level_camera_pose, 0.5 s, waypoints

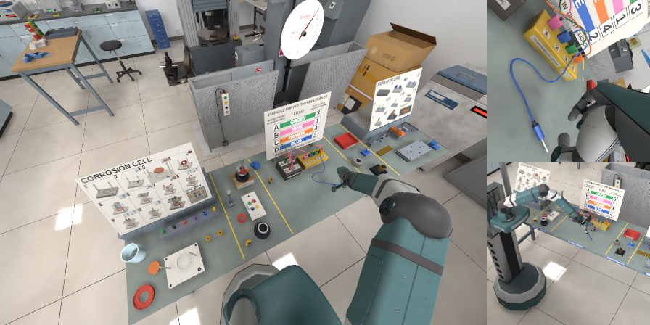R 532 779 426, 40 92 -1, 3 -1 100, 13, tips 17 27 106, 18 67 108, 6 43 74. Base. Head 65 55. Camera 848, 0 82 57, 100 0 0
R633695356540592499503499600013t500500500i500500500m500500500 B500500500 E500500

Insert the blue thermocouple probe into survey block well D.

R635712357540592498504500600014
